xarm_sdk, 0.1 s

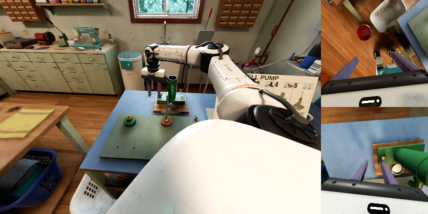R 502 -546 77, 0 -1 -100, -95 -32 0, 51. L 338 158 288, 0 0 -100, 0 -100 0, 128. Base. Head -55 40. Camera 119 -70 494, 44 -62 -65, -82 -58 0
right.set_servo_cartesian([502.3, -546.3, 77.1, 179.8, -0.2, -71.5])
right.set_gripper_position(337)
left.set_servo_cartesian([337.8, 158.4, 288.3, 179.9, 0.0, 0.2])
left.set_gripper_position(850)
base.move(0.0, 0.0, 0.0)
head.move(-54.9, 40.2)

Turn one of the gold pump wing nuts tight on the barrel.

right.set_servo_cartesian([503.0, -545.8, 86.1, 180.2, -0.1, -67.5])
right.set_gripper_position(335)
left.set_servo_cartesian([337.6, 158.5, 288.1, 179.9, 0.0, 0.1])
base.move(-0.2, 0.1, 0.0)
